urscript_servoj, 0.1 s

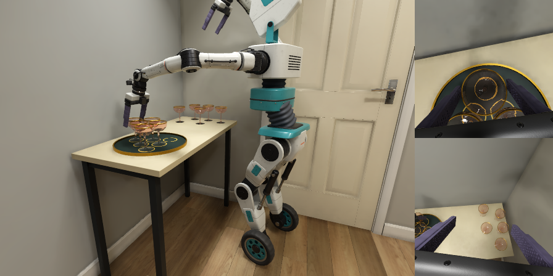R joints 145 -5 -81 51 -78 103 -123, 458 59 1384, 59 7 -80, 7 -100 -4, 128. L joints 92 68 -107 61 95 -60 8, 551 600 864, 30 8 -95, 25 -97 0, 104. Torso joints 346. Base. Camera -525 1229 1114, 63 -73 -28, -76 -66 0
servoj([2.5231, -0.0869, -1.4190, 0.8911, -1.3545, 1.7992, -2.1383]) # right
rq_move(0) # right
servoj([1.6144, 1.1859, -1.8640, 1.0707, 1.6641, -1.0438, 0.1354]) # left
rq_move(49) # left
set_torso([0.346])
set_base([0.000, 0.000, 0.0000])

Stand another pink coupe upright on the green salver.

servoj([1.6147, 1.1853, -1.8643, 1.0702, 1.6640, -1.0452, 0.1354]) # left
rq_move(32) # left
set_base([0.000, 0.000, 0.0004])
